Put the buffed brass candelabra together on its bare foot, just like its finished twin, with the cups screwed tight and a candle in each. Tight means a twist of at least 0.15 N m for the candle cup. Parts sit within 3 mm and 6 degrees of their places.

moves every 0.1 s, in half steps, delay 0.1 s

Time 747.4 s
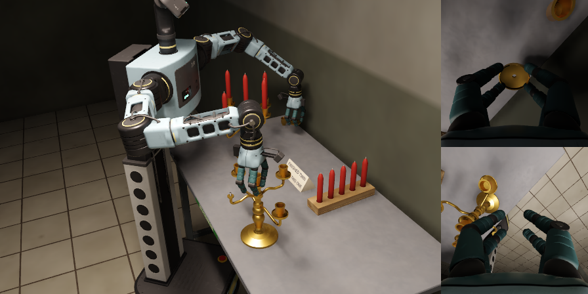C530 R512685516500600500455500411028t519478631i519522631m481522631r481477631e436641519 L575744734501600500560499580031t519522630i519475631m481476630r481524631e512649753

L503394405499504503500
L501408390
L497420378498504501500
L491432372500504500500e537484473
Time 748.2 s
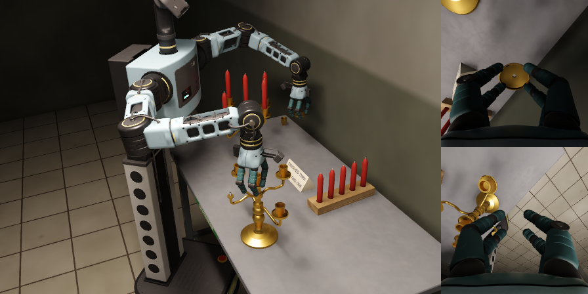C530 R512685515500600500455500411028t519478631i519522631m481522631r481477631e436641519 L574721698501600501562499578030t519521630i519475631m481477630r481524631e519644748

L472468362
L471470361498504501500
L472472362
L471474365e551488419
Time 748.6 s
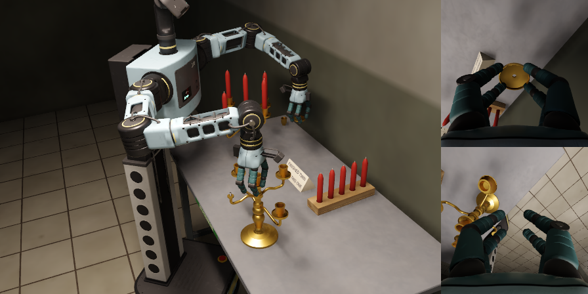C530 R512685515500600500455500411028t519478631i519522631m481522631r481477631e436641519 L570716677500600500564500577029t519521630i519475631m481478630r481524631e527642738

L475476379498502501500
L479482404
L484486433
L490492465499502498500
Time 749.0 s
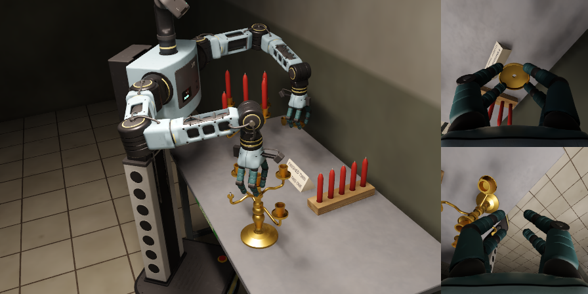C530 R512685515500600500455500411028t519478631i519522631m481522631r481477631e436641519 L567713660500600500564500577029t519520630i519475631m481478630r481524631e533641728

Lt499493498i501520494m501514496r501481494
hold
hold
hold
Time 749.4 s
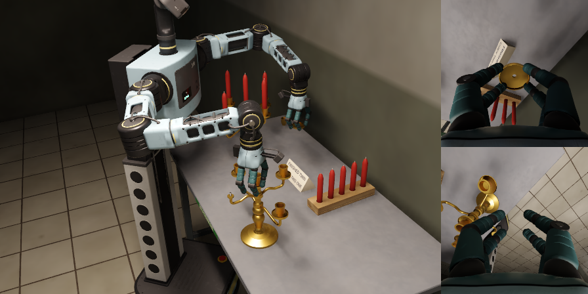C530 R512685515500600500455500411028t519478631i519522631m481522631r481477631e436641519 L566713658500600500565500576029t519520630i519475631m481479630r481524631e534641726

hold
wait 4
B500496496
B501486486
L498498501 B502471472
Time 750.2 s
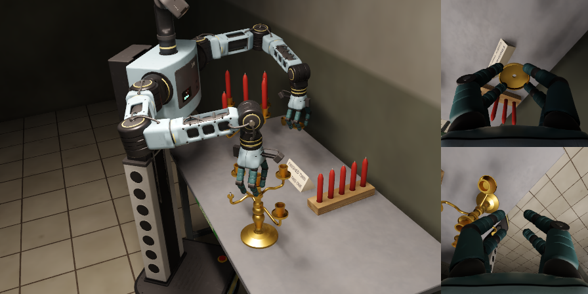C530 R511685515500600500454500411028t519478631i519522631m481522631r481477631e433641517 L566713657500600500565500576029t519520630i519475631m481479630r481524631e534641723

B503457459
B503449451
Li501520493m501512496r501480493 B503448450
L496498500500500500500 B503453455
